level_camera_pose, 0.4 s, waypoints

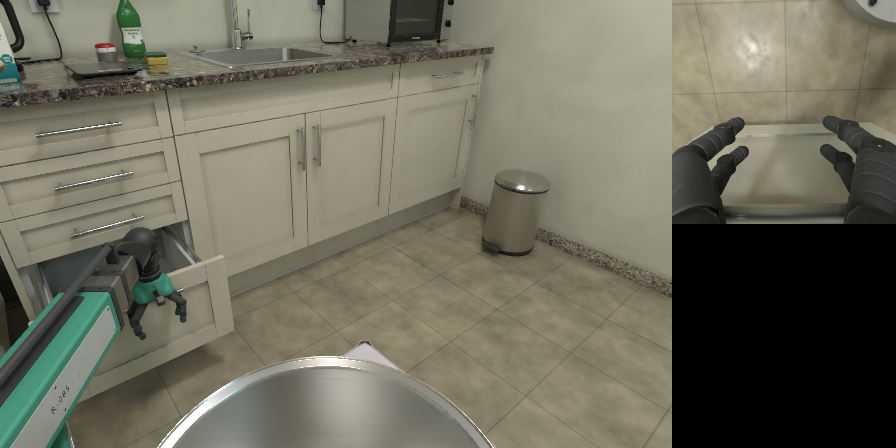R -454 760 838, 0 100 -1, -79 0 -62, 87, tips 19 -52 147, 18 51 147, -18 51 146, -18 -51 146. Camera 1119, 1 48 88, 100 -1 0
R386690460500600499421500438087t500500500i500500500m500500500r500500500

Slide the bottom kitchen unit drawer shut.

R361685492476592531421500438087m500501500r500499500
